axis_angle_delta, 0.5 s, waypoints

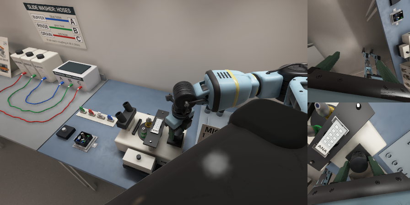R 340 -308 143, -1 1 -100, 14 -99 -1, 55. L 348 326 406, 0 -1 -100, 0 -100 1, 110. Base. Head -32 44. Camera 102 -44 652, 61 -38 -69, -53 -85 0

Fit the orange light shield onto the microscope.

right position: 0.0 -5.8 5.4; rotation: -0.02 0.00 1.00 2.9
left position: 0.0 0.0 0.0
base: 0.0 0.0 0.0
head: -0.1 0.1
